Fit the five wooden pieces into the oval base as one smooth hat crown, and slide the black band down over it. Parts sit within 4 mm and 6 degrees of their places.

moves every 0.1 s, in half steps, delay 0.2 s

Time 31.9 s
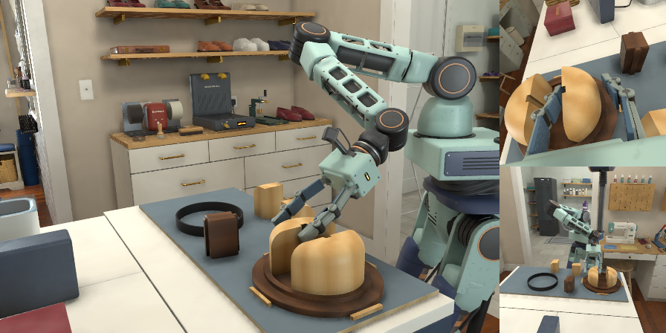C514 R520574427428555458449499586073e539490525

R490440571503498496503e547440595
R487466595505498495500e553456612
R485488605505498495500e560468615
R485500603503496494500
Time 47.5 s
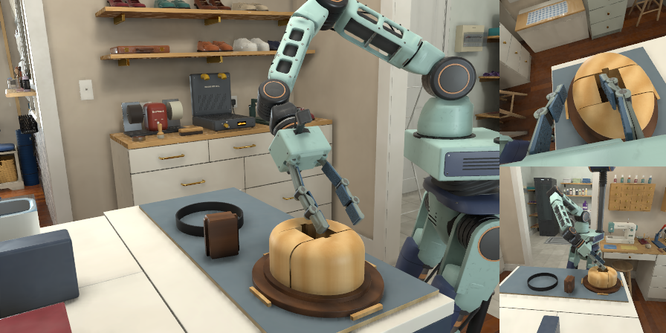C514 R537567421536568436413499451066e549467526

R408482544502510498500e489518516
R407492546500510500500
R410498544500510500500
R408502544502510500500
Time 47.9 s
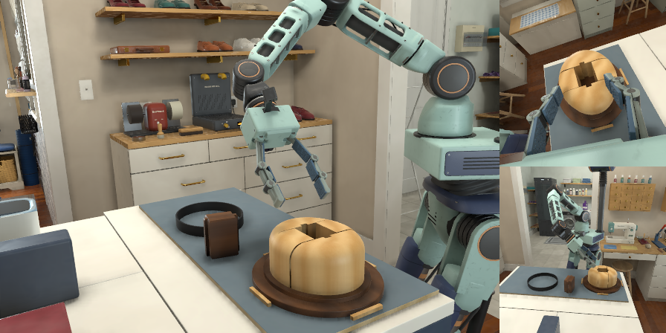C514 R519560429532569435410500456089e550466530

R412504542502510500500
R412506542502510502500
R416512541500510502500
R436526530500508500500
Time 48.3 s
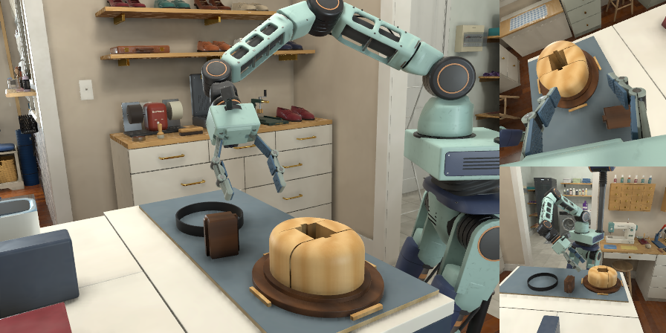C514 R499560438527570433407501463092e546473530

R458536520502506500500
R478524509
hold
hold
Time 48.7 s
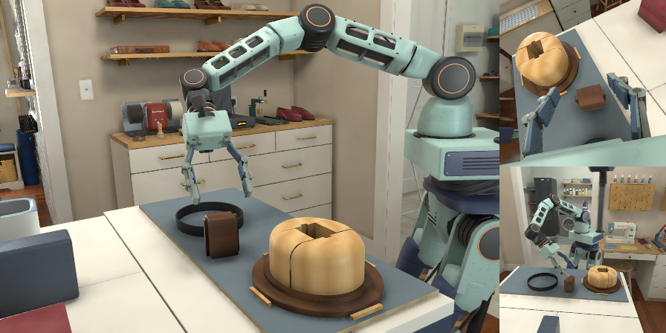C514 R485565445523570432405501468092e541482529

hold
R500526498
R501548496500502502500
R501538496
